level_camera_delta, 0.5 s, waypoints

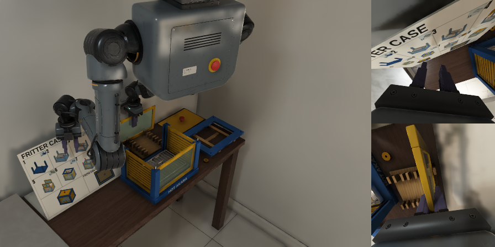R -198 1072 1527, -4 100 3, -73 -5 68, 12. L -403 946 1138, 0 100 0, 97 0 25, 32. Base. Camera 1195, 4 57 82, 100 -7 0

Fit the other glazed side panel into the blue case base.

R516348462499499498495 L500500500 B500500500
